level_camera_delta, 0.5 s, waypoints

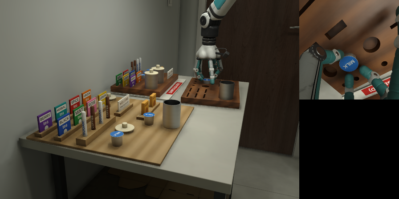R 264 321 1245, 2 100 0, -95 2 30, 40, tips 0 -28 146, 105 -34 135, 16 23 147, -16 23 146, -104 -34 136. Base. Camera 1174, 0 33 95, 100 -1 0

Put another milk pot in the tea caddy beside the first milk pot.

R449451417499514500509t500495500i507498495m503504500r498504500l494498495 B500500500
